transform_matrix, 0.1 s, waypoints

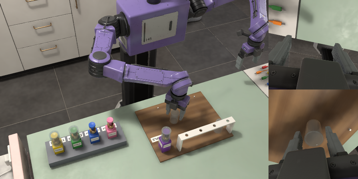R 526 -117 919, 0 0 -100, -82 -57 0, 54. L 432 339 981, 0 0 -100, 0 -100 0, 94. Base. Camera 1214 -629 1971, -62 28 -73, 41 91 0
right matrix: 0.575 -0.818 0.004 0.526 -0.818 -0.575 -0.003 -0.117 0.005 -0.001 -1.000 0.919; gripper: 0.054
left matrix: 1.000 0.000 0.000 0.432 0.000 -1.000 0.000 0.339 0.000 0.000 -1.000 0.981; gripper: 0.094
base: 0.000 0.000 0.000

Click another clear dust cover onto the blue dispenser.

right matrix: 0.570 -0.821 -0.001 0.526 -0.821 -0.570 0.000 -0.117 0.000 0.001 -1.000 0.919; gripper: 0.014
left matrix: 1.000 0.000 0.000 0.432 0.000 -1.000 0.001 0.339 0.000 -0.001 -1.000 0.981
base: 0.000 0.000 -0.001
